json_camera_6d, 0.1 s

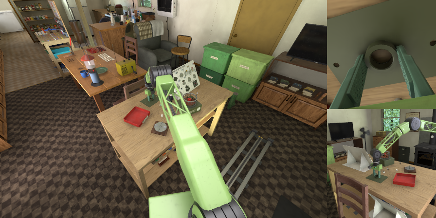R -130 -101 1397, 0 73 68, 67 -51 54, 48. Base. Head -8 43. Camera 892, 0 -73 -68
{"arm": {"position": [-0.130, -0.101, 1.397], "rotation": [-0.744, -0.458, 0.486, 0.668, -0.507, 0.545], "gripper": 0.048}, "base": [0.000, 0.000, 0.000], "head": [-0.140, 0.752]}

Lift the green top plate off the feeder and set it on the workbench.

{"arm": {"position": [-0.130, -0.099, 1.398], "rotation": [-0.743, -0.458, 0.488, 0.669, -0.508, 0.543], "gripper": 0.061}, "base": [0.000, 0.000, 0.000], "head": [-0.142, 0.751]}
